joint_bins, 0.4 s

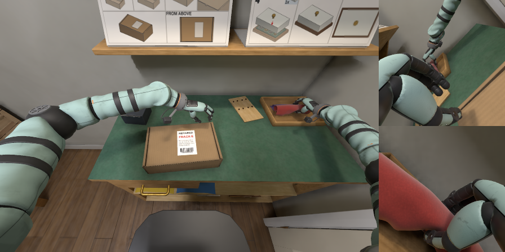R joints 47 63 -36 40 134 -26 -51, 656 -579 53, 45 0 -89, 89 0 45, 20, tips 13 24 104, 17 55 105, 4 58 105. L joints 79 42 -69 92 126 -40 -33, 496 -62 144, 2 -39 -92, -3 92 -39, 29, tips 12 -19 104, 18 -60 105, 3 -60 105. Torso joints 221. Base. Head 0 43. Camera 155 -2 537, 62 0 -79, 0 -100 0

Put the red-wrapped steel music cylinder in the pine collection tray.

126 124 132 124 129 126 124 18 128 128 128 128 128 128 128 128 128 128 128 128 128 128 128 128 91 128 128 128 128 128 128 128 128 128 128 128 128 128 128 128
